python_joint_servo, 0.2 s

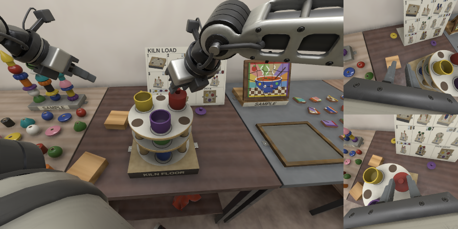R joints 111 -3 -97 88 -90 51 38, 418 210 259, 31 53 -79, 86 -51 0, 32. L joints 121 122 -87 130 -91 83 11, 305 469 274, 64 3 -77, 5 -100 0, 25. Torso joints 373. Base. Head 32 43. Camera 111 44 472, 63 39 -68, 53 -85 0
right.servo_j([1.943, -0.057, -1.694, 1.531, -1.577, 0.893, 0.659])
right.gripper.move(0.032)
left.servo_j([2.106, 2.123, -1.518, 2.275, -1.594, 1.453, 0.197])
left.gripper.move(0.025)
torso.move(0.373)
base.move(0.000, 0.000, 0.000)
head.move(0.555, 0.742)

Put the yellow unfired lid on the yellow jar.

right.servo_j([1.969, 0.023, -1.672, 1.608, -1.556, 0.914, 0.654])
left.servo_j([2.078, 2.087, -1.588, 2.235, -1.642, 1.372, 0.197])
left.gripper.move(0.031)
head.move(0.556, 0.739)
